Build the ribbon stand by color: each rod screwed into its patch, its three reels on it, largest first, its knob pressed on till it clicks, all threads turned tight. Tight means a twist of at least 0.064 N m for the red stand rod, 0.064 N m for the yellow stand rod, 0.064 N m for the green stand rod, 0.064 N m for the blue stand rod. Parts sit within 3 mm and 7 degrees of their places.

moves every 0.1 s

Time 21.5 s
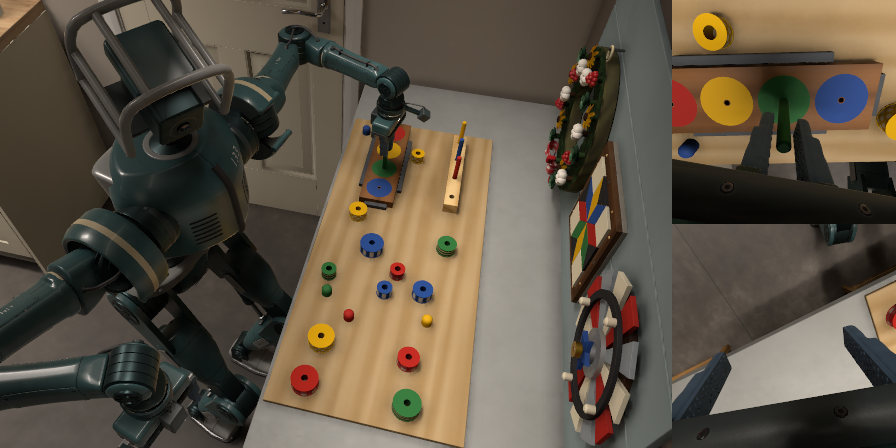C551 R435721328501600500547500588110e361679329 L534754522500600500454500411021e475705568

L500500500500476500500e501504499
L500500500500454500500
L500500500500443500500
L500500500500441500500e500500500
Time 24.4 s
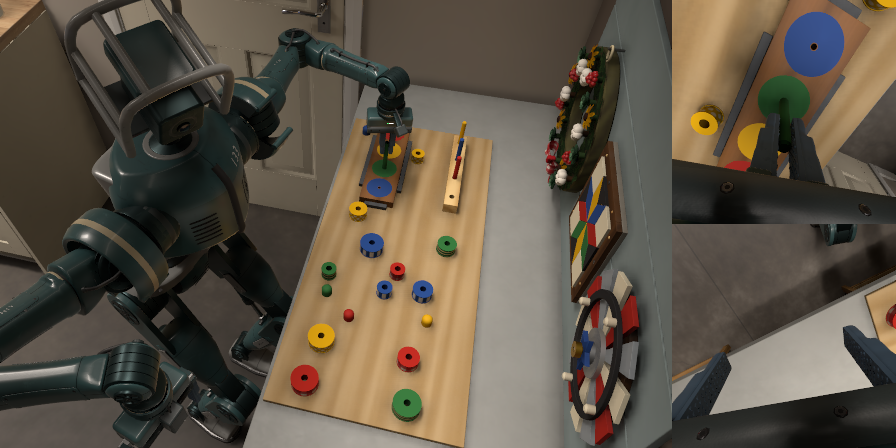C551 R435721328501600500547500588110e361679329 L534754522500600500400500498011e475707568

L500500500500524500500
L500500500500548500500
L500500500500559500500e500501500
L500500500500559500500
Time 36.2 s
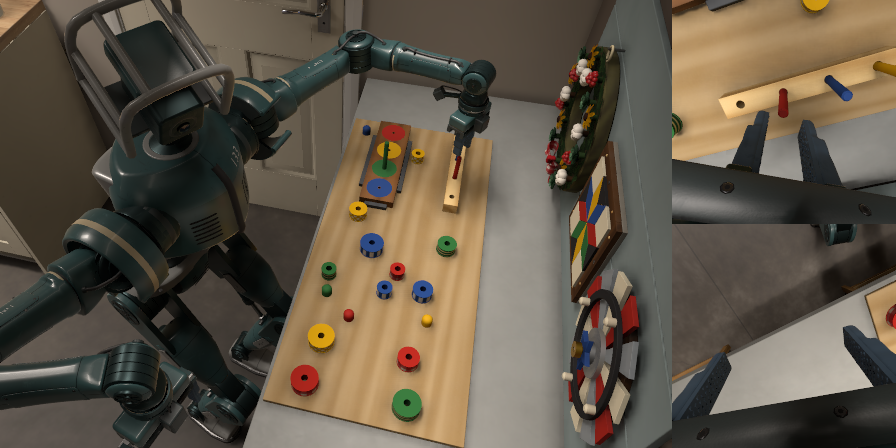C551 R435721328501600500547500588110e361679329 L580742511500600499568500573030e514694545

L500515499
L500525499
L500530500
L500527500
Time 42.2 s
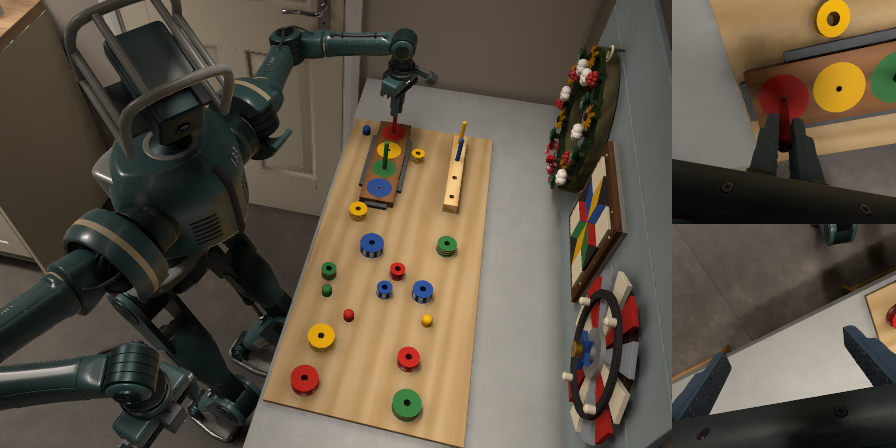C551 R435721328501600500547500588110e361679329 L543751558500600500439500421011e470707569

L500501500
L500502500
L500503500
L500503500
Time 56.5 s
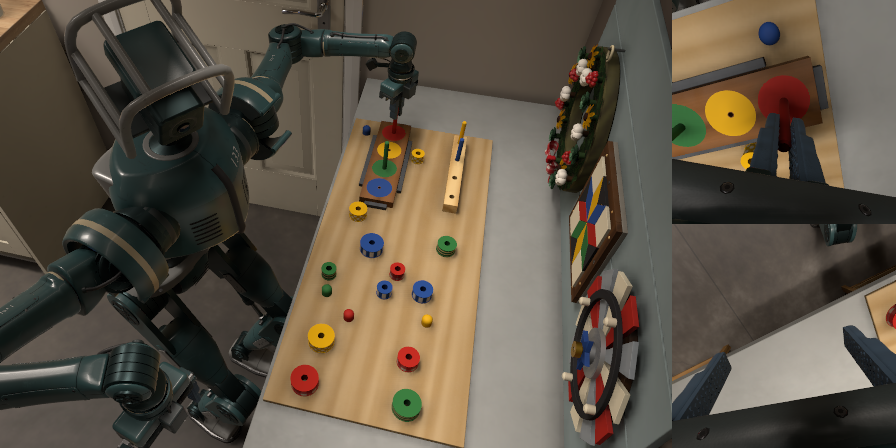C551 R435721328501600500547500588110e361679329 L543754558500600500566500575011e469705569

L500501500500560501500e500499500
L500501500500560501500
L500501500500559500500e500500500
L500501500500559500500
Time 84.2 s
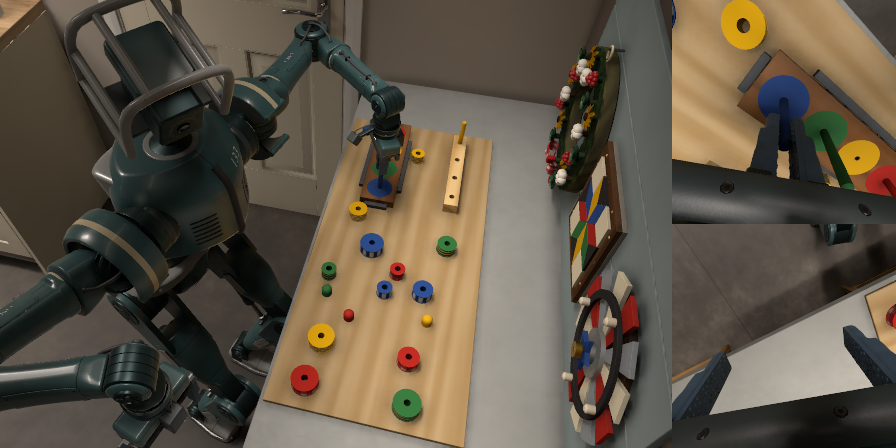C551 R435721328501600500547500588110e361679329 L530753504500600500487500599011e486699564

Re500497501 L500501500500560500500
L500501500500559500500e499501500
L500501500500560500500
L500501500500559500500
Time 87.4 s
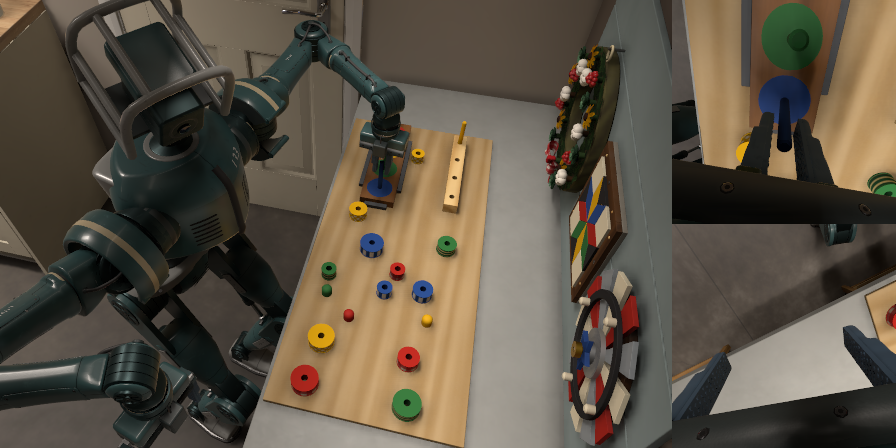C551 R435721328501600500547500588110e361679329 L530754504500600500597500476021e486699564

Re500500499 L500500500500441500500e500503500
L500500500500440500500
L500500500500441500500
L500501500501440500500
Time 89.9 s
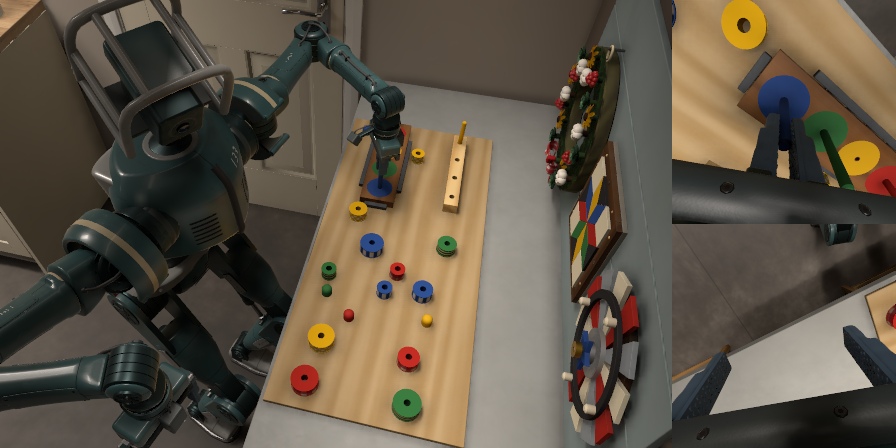C551 R435721328501600500547500588110e361679329 L530754504500600500487500599011e486700564

L500504500500560500500
L500504500500561500500
L500504500500560500500
L500504500500559500500
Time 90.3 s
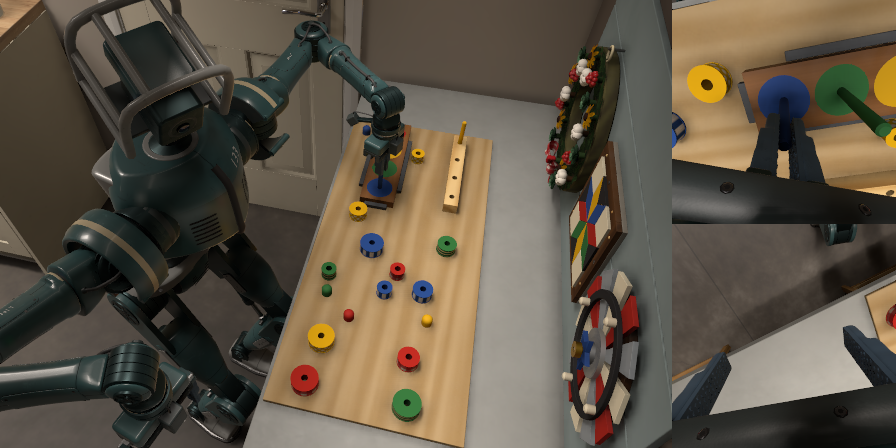C551 R435721328501600500547500588110e361680329 L530754504500600500568500574011e486700564

L500504500500560500500
L500504500500560500500e499501500
Re499497501 L500504500500560501500e500503500
L500504500500560501500
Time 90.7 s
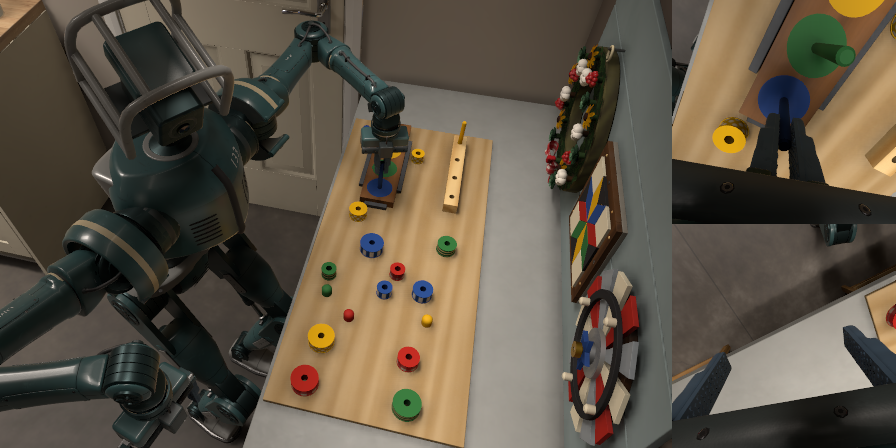C551 R435722328501600500547500588110e361679329 L530754504501600500600499506011e486700564

L500504500500560500500
L500504500500560500500
L500504500500560501500
L500504500500560501500
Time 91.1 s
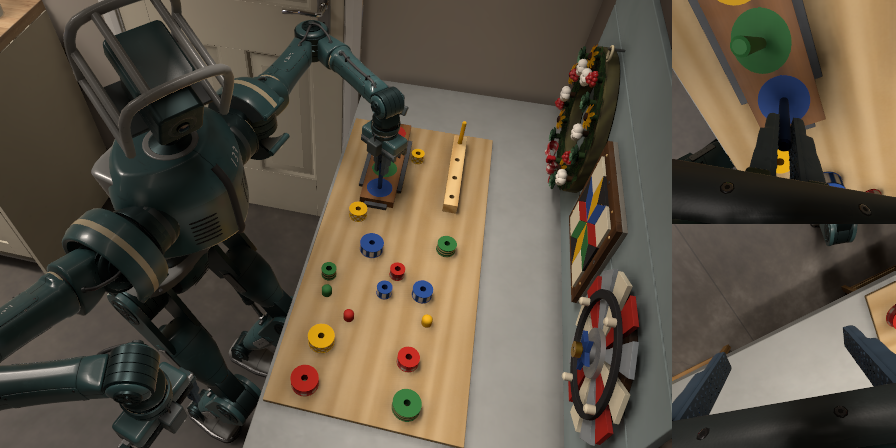C551 R435721328501600500547500588110e361679329 L530754504500600500561500421011e486699564

L500503500500560501500e498502500
L500503500500561500500
L500503500500561500500
L500502500500561501500
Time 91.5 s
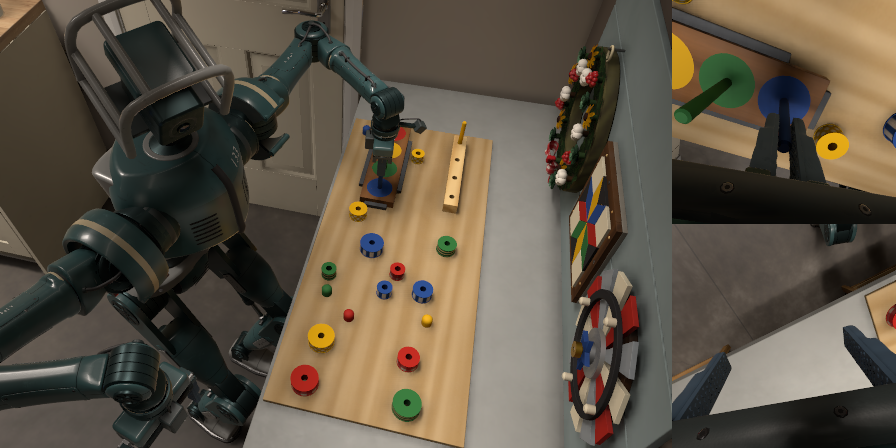C551 R435721328501600500547500588110e361679329 L530754504501600500489500401012e486700564

L500502500500556501500
L500502500500536500500
L500502500500514500500
hold
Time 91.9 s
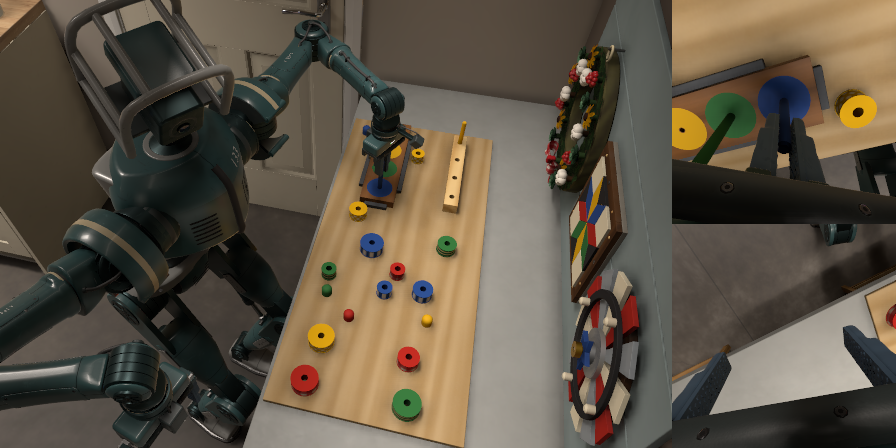C551 R435721328501600500547500588110e361679329 L530754504500600500432500427011e486699564

hold
L499501500500501500515
hold
L500501500
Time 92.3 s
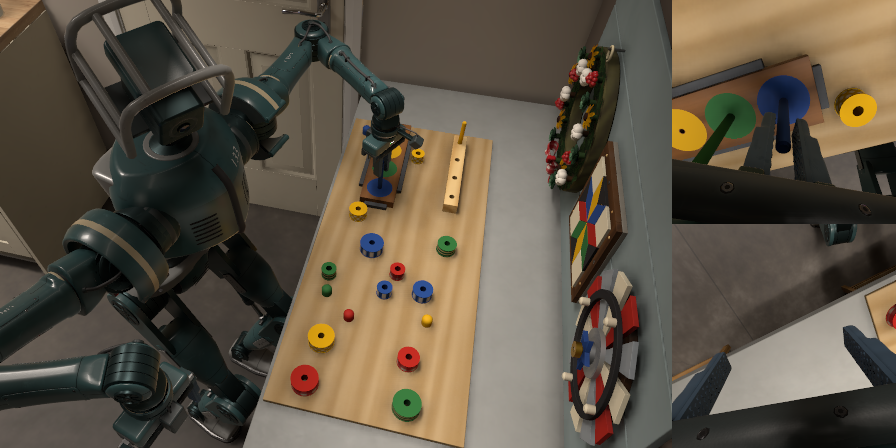C551 R435721328501600500547500588110e361679329 L530755504500600500431500428022e486699565

hold
L500496500
L500488500
L501478501
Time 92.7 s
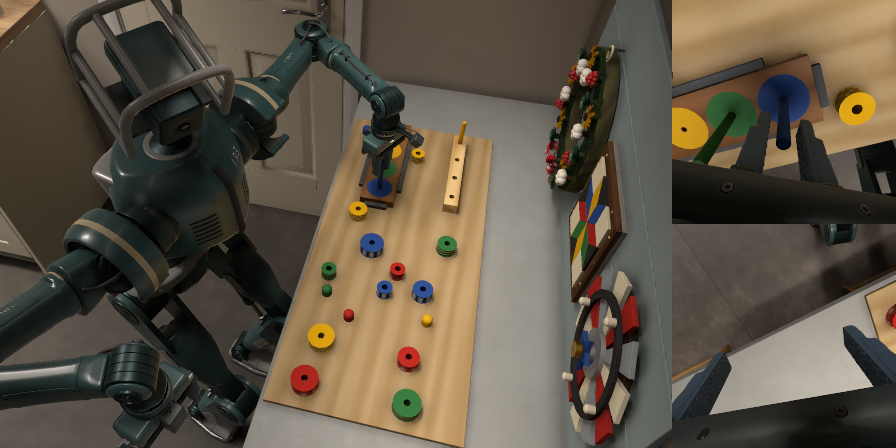C551 R435721328501600500547500588110e361679329 L530753504500600500431500428026e486699564

L502468501e502502499
L508466505500491500504e505502498
L518469512500475500500e507500497
L525477517500460501500e508498496
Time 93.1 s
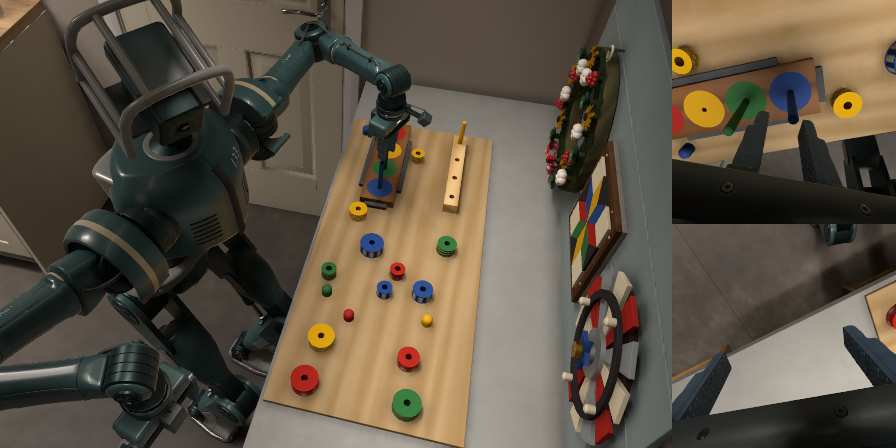C551 R435721328501600500547500588110e361679329 L534739507501600500444500417030e487699564

L528486519500451500500e508498496
L529492519501447500500e508498496
L529495520501445500500e509498496
L529498520501445500500e509499496
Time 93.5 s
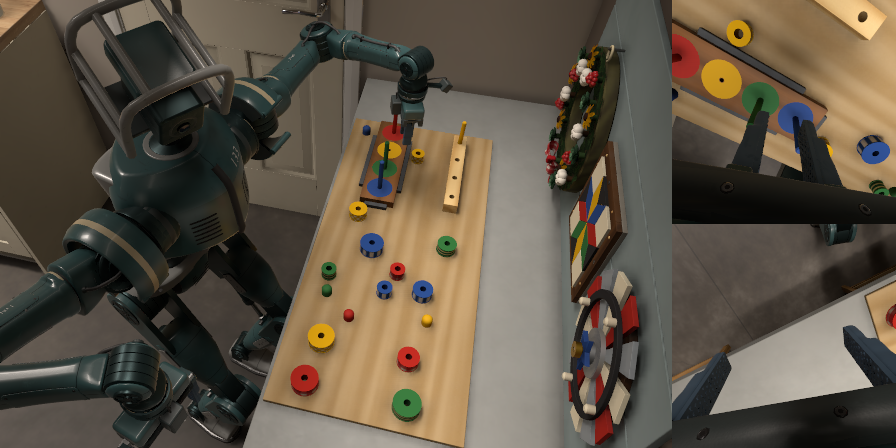C551 R435721328501600500547500588110e361679329 L544735514500600500506500400030e491699562

L529500520501445499500
L529501520501445499500
L529502520501446499500
L529503520501445499500
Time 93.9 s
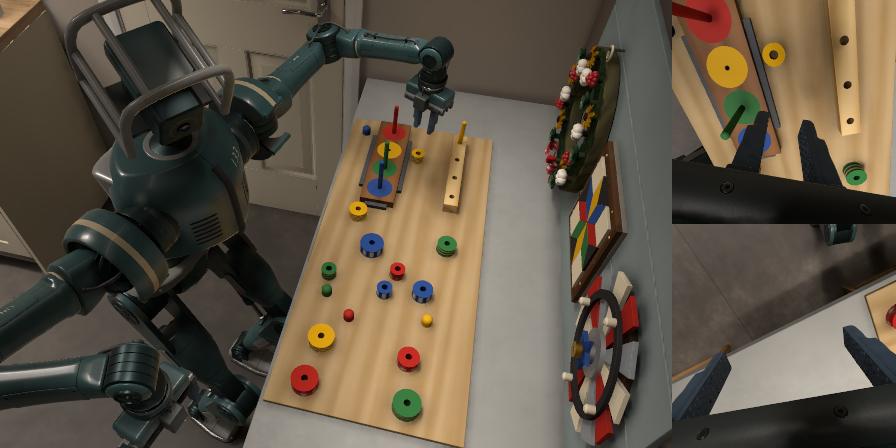C551 R435721328501600500547500588110e361679329 L557734523500600500577500436030e495698560

L529504520500445499500
L529505520500444499500
L529505520501445500500
L528506520501445500500e516497487
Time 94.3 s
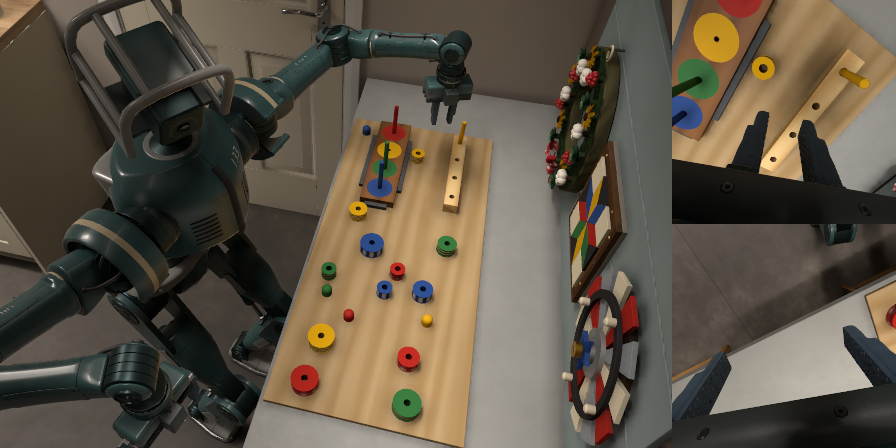C551 R435721328501600500547500588110e361679329 L571736532500600500598500522030e502698556

L528507520501445499500e516496487
L528507520501447499500e517496485
L529508520501450499500e521497481
L526507518501462499500e518498482
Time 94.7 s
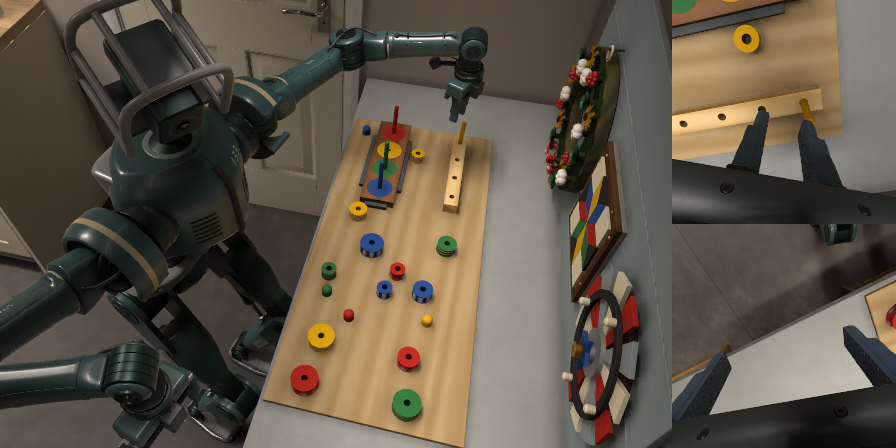C551 R435721328501600500547500588110e361679329 L581739540499600500561501579030e510696549

L521506514500479499500e516498483
L513504509500492499500
hold
hold
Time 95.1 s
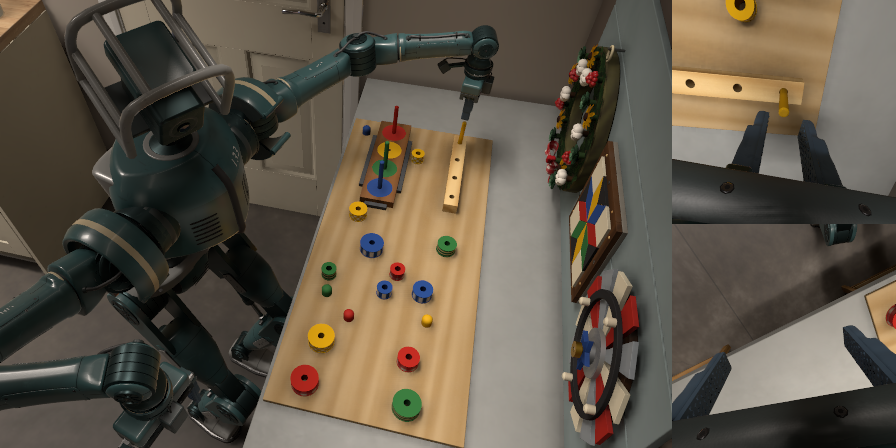C551 R435721328501600500547500588110e361679329 L589742545500600500536500593030e514695544

hold
hold
L500508500
L500517500
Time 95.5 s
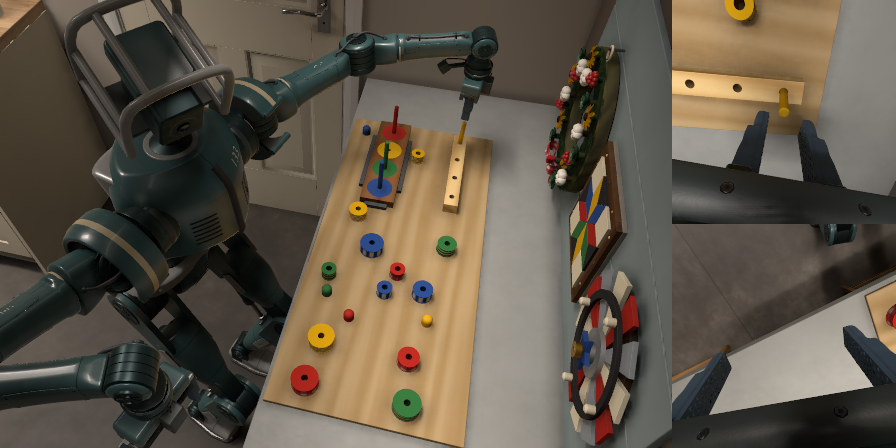C551 R435721328501600500547500588110e361679329 L589743545500600500536500593030e514696544

L500526500
L500530500
L500527500
L500521500
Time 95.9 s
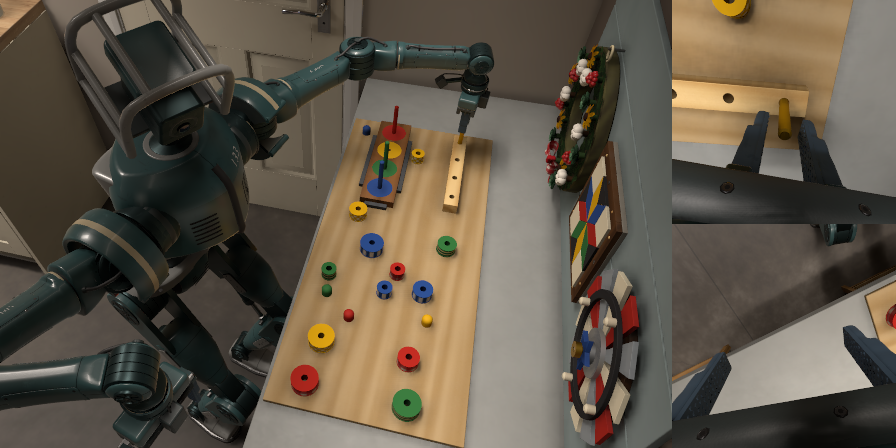C551 R435721328501600500547500588110e361679329 L589754545500600500536500593030e514699545

L500510500
hold
L500500500
L500500500500500500470
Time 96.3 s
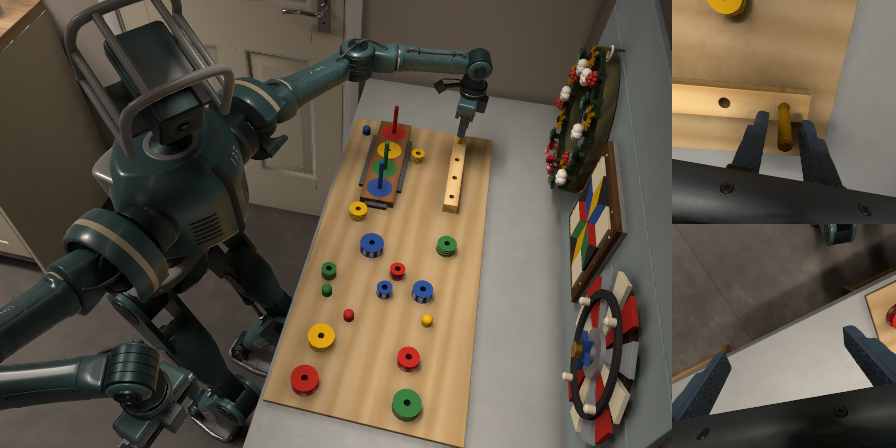C551 R435721328501600500547500588110e361679329 L589757545500600500536500593030e514700545

hold
hold
hold
hold
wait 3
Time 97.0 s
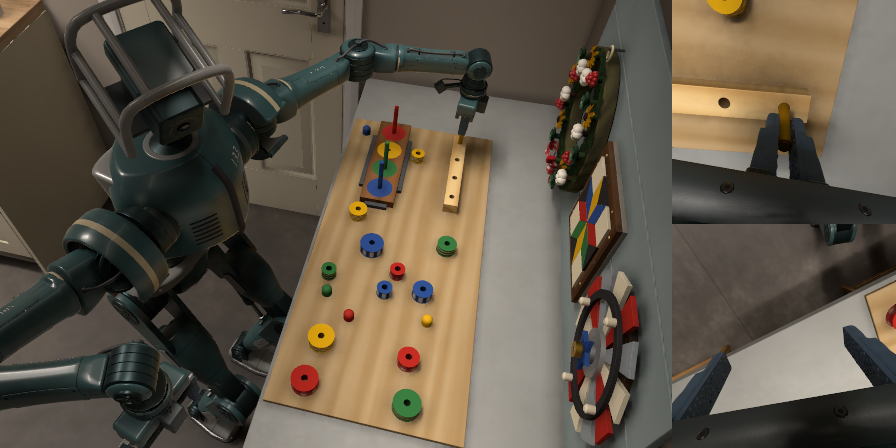C551 R435721328501600500547500588110e361679329 L589757545500600500536500593011e514700545

L500492500
L500483500
L500474500
L498470500500498500500
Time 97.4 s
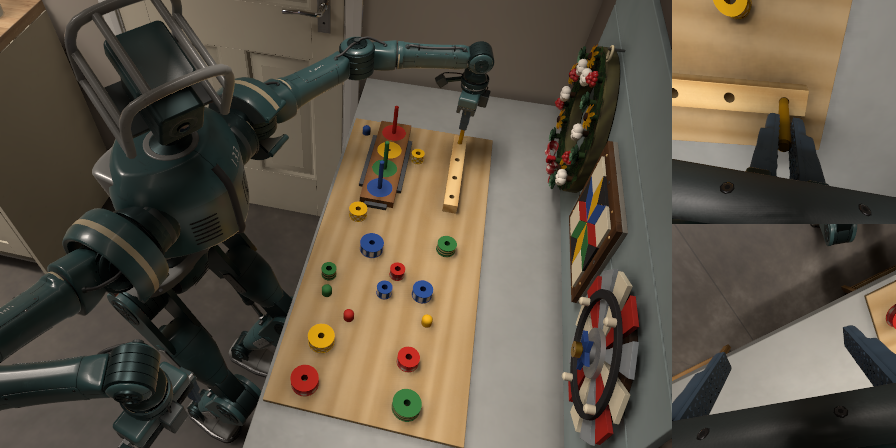C551 R435721328501600500547500588110e361679329 L589750545500600500536500593011e514698545

L488474499500488500500
L477481498500476500500
L470489497500463500500
L468496497500452500500
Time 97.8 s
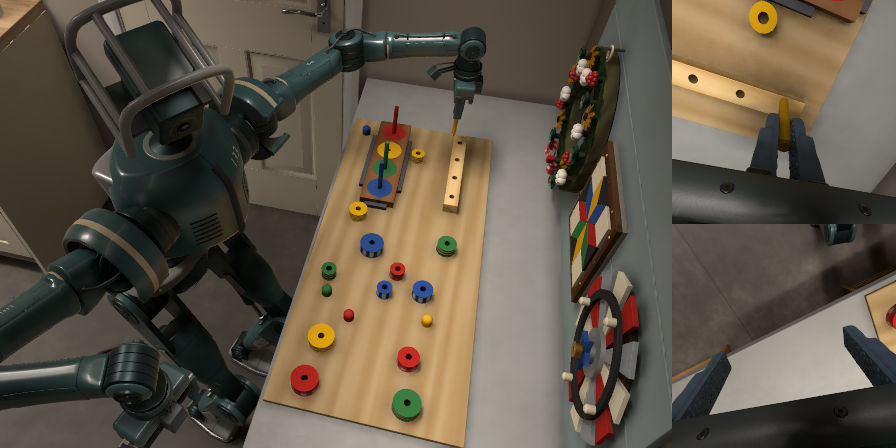C551 R435721328501600500547500588110e361679329 L581742544501600500504500600011e507697552

L468500497499447500500
L467502497499445500500
L468503497499446500500
L468505497500446500500
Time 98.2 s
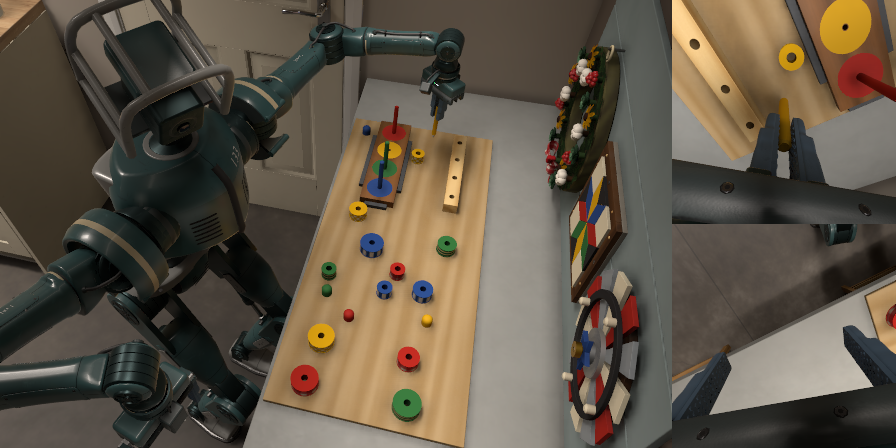C551 R435721328501600500547500588110e361679329 L567742543501600500432500574011e495698560

Re499500500 L468506496499445500500e473505514
L468507496499446500500
L469507497499446500500
L468508498500445501500
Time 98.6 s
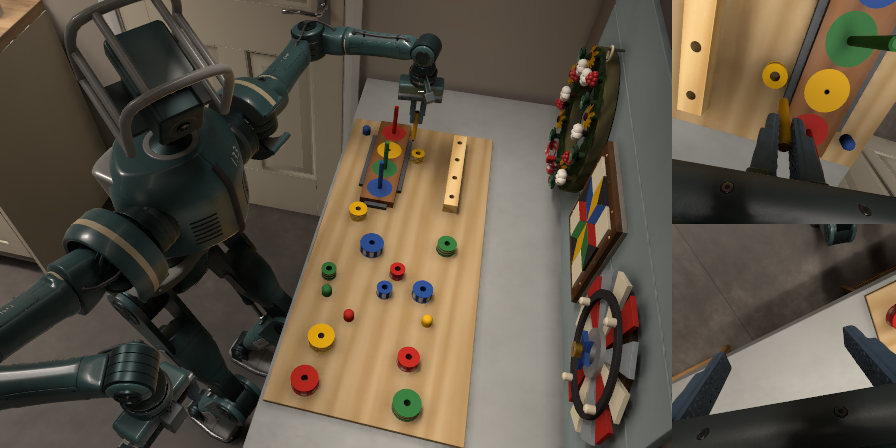C551 R435721328501600500547500588110e361679329 L553745541501600500400501503011e483700566

L469508497500447500500e473505508
L470509497500452500500
L476508498500468500500
L482507499500483501500
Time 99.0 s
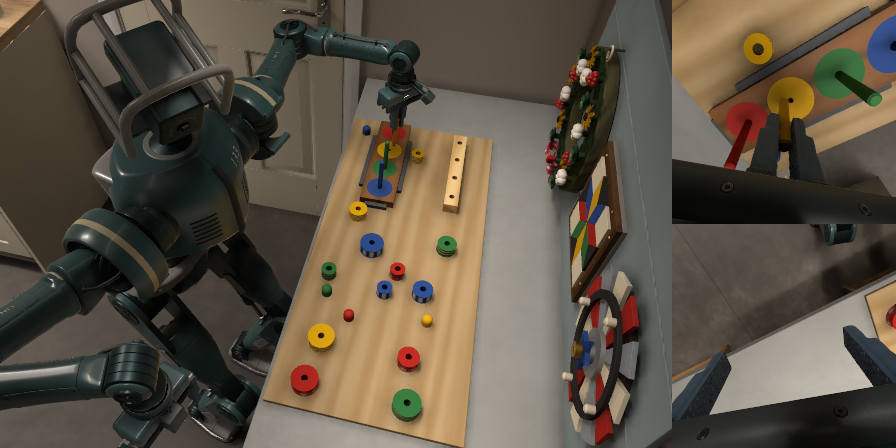C551 R435721328501600500547500588110e361679329 L541748540500600500419501441011e472701569

L491504499
hold
L500500500500500500500
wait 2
L501501500
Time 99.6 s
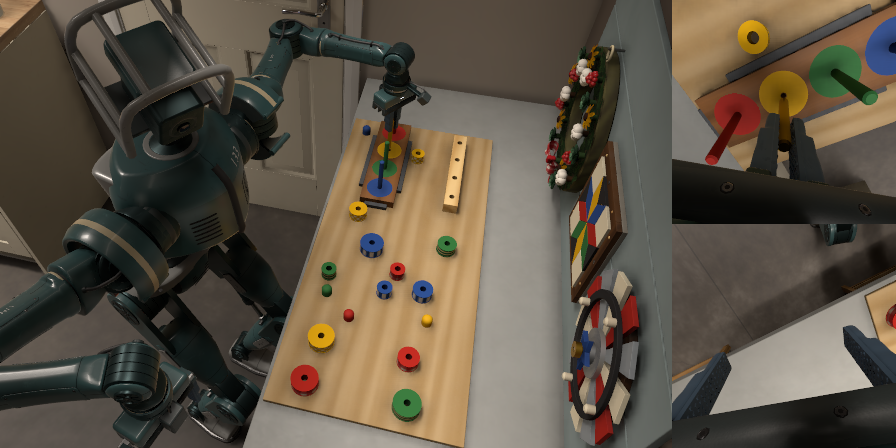C551 R435721328501600500547500588110e361679329 L538749540500600500422500437011e470701569

L502503499
L502504499
L501504500
L500503500
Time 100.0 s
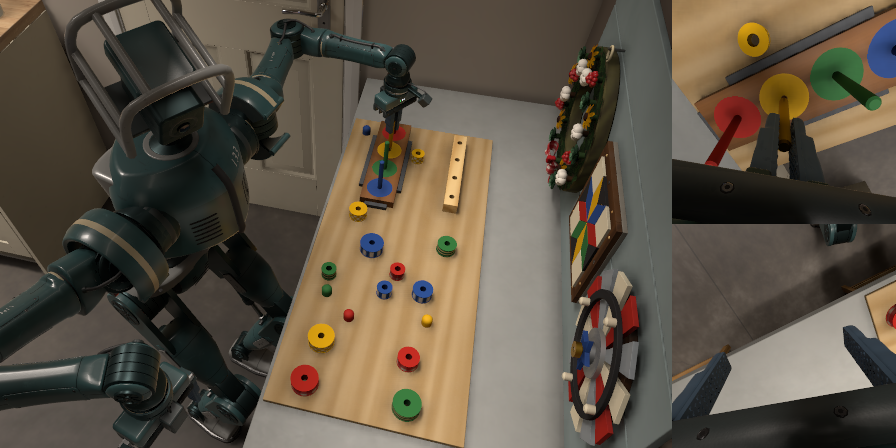C551 R435721328501600500547500588110e361679329 L539751540500600500422500437011e471701569

L500503500
L500503500
L500503500
L500505500
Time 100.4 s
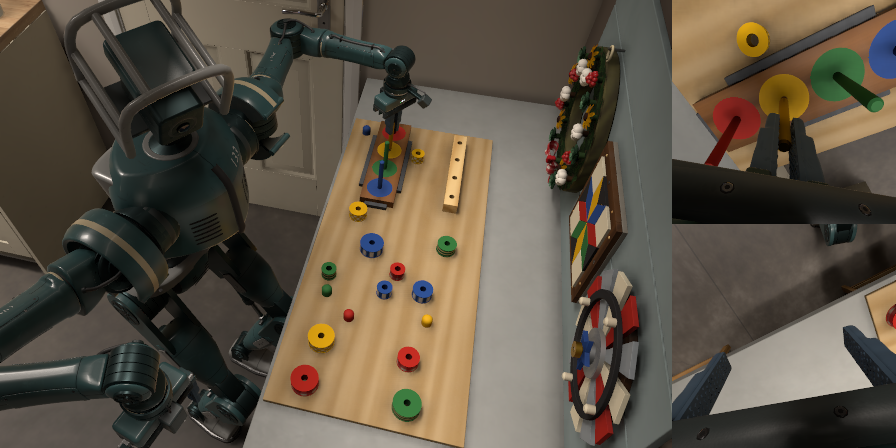C551 R435721328501600500547500588110e361679329 L539752540500600500422500437011e471701569

L500504500
hold
hold
L500500500
hold
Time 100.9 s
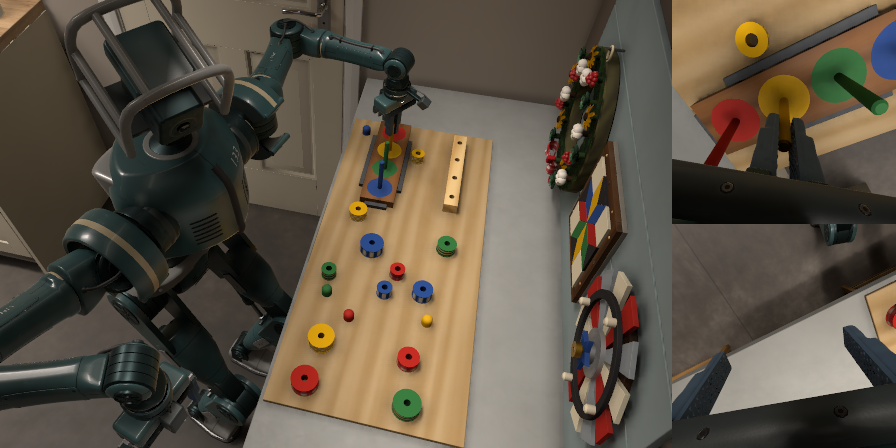C551 R435721328501600500547500588110e361679329 L539753540500600500422500437011e470701569

L500500500500504500500
L500501500500524500500
L500502500500545501500e500502500
L500502500500556501500
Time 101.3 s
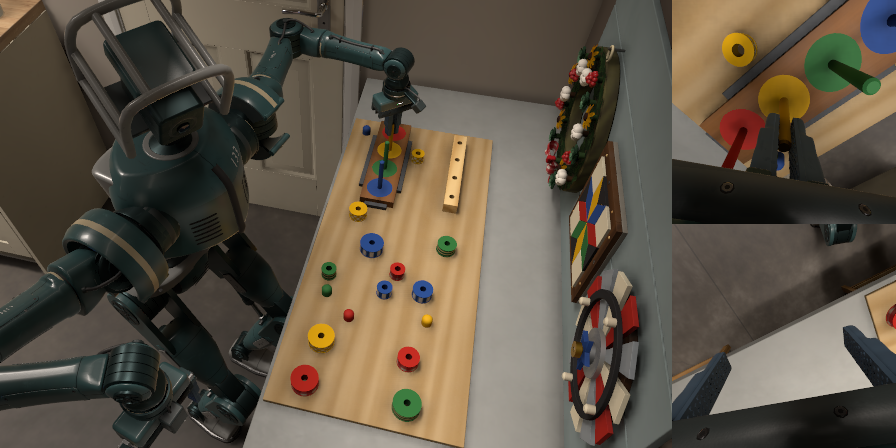C551 R435721328501600500547500588110e361679329 L539753540500600500406500467011e470701569

L500502500500558501500
L500502500500560501500e500500500
L500502500500559501500
L500502500500559501500
